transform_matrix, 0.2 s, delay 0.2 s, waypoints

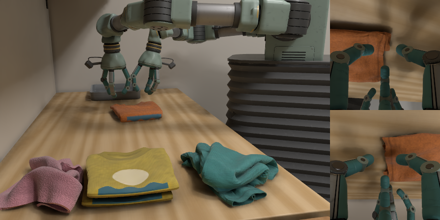R 545 78 75, 18 17 -97, -9 98 16, 43, tips 0 -30 147, 26 15 147, -25 15 147. L 631 156 74, -1 -8 -100, 96 -27 1, 44, tips 0 30 147, 25 -15 147, -26 -15 147. Base. Camera 105 1187 289, 30 -92 -24, -95 -31 0
right matrix: -0.980 -0.088 0.180 0.545 -0.057 0.984 0.170 0.078 -0.192 0.156 -0.969 0.075; gripper: 0.043; thumb: 0.000 -0.030 0.147; index: 0.026 0.015 0.147; middle: -0.025 0.015 0.147
left matrix: 0.273 0.962 -0.012 0.631 0.959 -0.273 -0.080 0.156 -0.080 0.010 -0.997 0.074; gripper: 0.044; thumb: 0.000 0.030 0.147; index: 0.025 -0.015 0.147; middle: -0.026 -0.015 0.147
base: 0.000 0.000 0.000

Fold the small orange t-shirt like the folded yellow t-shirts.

right matrix: -0.984 0.055 0.169 0.543 0.084 0.982 0.169 0.077 -0.157 0.181 -0.971 0.075; gripper: 0.044; thumb: 0.000 -0.029 0.147; index: 0.026 0.014 0.147; middle: -0.026 0.016 0.147
left matrix: 0.371 0.928 -0.033 0.633 0.925 -0.373 -0.074 0.158 -0.081 -0.003 -0.997 0.074; thumb: 0.000 0.029 0.147; index: 0.026 -0.015 0.147
